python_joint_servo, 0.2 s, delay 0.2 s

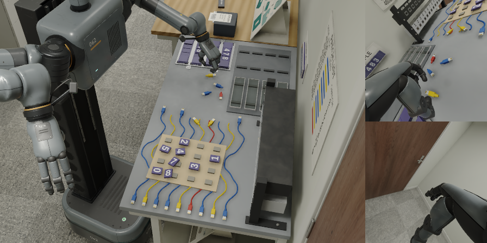R joints 82 144 -68 113 -84 76 -142, 359 -518 482, 0 0 -100, 71 -71 0, 96, tips 17 -13 122, 29 106 123, 6 107 125, -18 107 121. L joints -48 54 14 124 60 -42 -16, 322 454 55, -4 4 -100, -95 30 5, 23, tips 17 -19 108, 26 -74 109, 6 -44 74, -13 -40 67. Torso joints 731. Base. Camera 902 -932 1296, -31 61 -73, 89 45 -1
right.servo_j([1.440, 2.513, -1.185, 1.980, -1.474, 1.330, -2.486])
right.gripper.move(0.096)
right.move_thumb(0.017, -0.013, 0.122)
right.move_index(0.029, 0.106, 0.123)
right.move_middle(0.006, 0.107, 0.125)
right.move_ring(-0.018, 0.107, 0.121)
left.servo_j([-0.831, 0.936, 0.243, 2.167, 1.052, -0.734, -0.277])
left.gripper.move(0.023)
left.move_thumb(0.017, -0.019, 0.108)
left.move_index(0.026, -0.074, 0.109)
left.move_middle(0.006, -0.044, 0.074)
left.move_ring(-0.013, -0.040, 0.067)
torso.move(0.731)
base.move(0.000, 0.000, 0.000)

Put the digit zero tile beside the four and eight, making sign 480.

right.servo_j([1.440, 2.515, -1.188, 1.981, -1.474, 1.327, -2.486])
left.servo_j([-0.514, 1.086, -0.036, 2.184, 1.195, -0.828, -0.526])
left.move_index(0.026, -0.073, 0.109)
torso.move(0.732)
